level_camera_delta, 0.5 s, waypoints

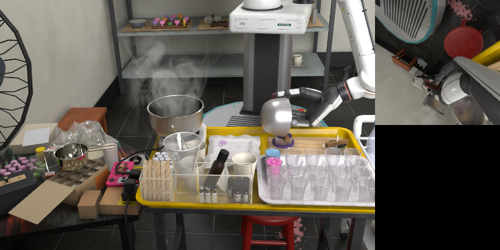R 277 553 1269, -96 -18 21, -17 98 6, 13, tips 21 50 176, 29 84 178, 6 83 177, -18 81 172, -39 82 155. Base. Camera 661, -2 44 90, 100 5 0

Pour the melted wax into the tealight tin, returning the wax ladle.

R486490498502500471487t501532488i499481492m501490495r501495498l500500500 B500500500
